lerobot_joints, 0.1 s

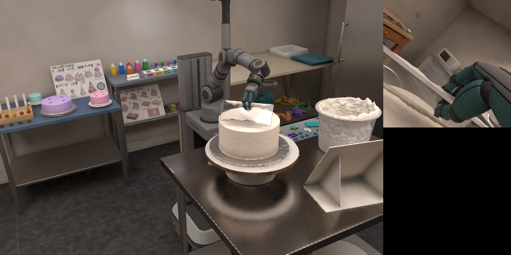R joints -16 25 -22 71 -53 53 77, 624 -132 332, 30 -38 -87, 48 -73 48, 0, tips 8 26 105, 18 37 99, 3 40 101. Torso joints 564. Base. Camera 1791 -907 895, -83 37 -42, 42 90 -4
{"j1.pos": -16.3, "j2.pos": 24.5, "j3.pos": -21.7, "j4.pos": 70.6, "j5.pos": -53.3, "j6.pos": 52.6, "j7.pos": 77.2, "grip.pos": 0, "thumb_x.pos": 8.3, "thumb_y.pos": 25.5, "thumb_z.pos": 105.0, "index_x.pos": 17.9, "index_y.pos": 36.6, "index_z.pos": 99.5, "middle_x.pos": 2.7, "middle_y.pos": 40.4, "middle_z.pos": 101.1, "t1.pos": 563.6, "forward.pos": 0.0, "left.pos": 0.0, "turn_left.pos": 0.0}

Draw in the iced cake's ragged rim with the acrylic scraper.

{"j1.pos": -9.5, "j2.pos": 36.1, "j3.pos": -21.2, "j4.pos": 52.9, "j5.pos": -47.2, "j6.pos": 58.7, "j7.pos": 72.6, "grip.pos": 0, "thumb_x.pos": 10.9, "thumb_y.pos": 41.2, "thumb_z.pos": 100.7, "index_x.pos": 16.2, "index_y.pos": 30.2, "index_z.pos": 95.5, "middle_x.pos": 3.8, "middle_y.pos": 35.5, "middle_z.pos": 98.1, "t1.pos": 563.7, "forward.pos": 0.0, "left.pos": 0.1, "turn_left.pos": 0.0}
